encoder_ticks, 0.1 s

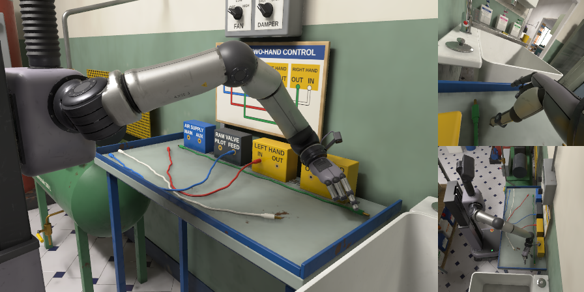R joints 120 40 9 74 90 79 -11, 471 -521 48, 18 -47 -87, -75 -64 19, 52, tips 12 -4 104, 13 82 105, 6 37 62, -8 34 55. Torso joints 699. Base. Camera -270 -772 386, 73 63 -27, 66 -75 1
3413,2501,2155,2893,3068,2942,1917,52,12,-4,104,13,82,105,6,37,62,-8,34,55,699,0,0,2048

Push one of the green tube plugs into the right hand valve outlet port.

3404,2498,2159,2879,3071,2941,1911,51,13,-4,104,13,82,105,6,37,62,-8,34,55,699,0,0,2048
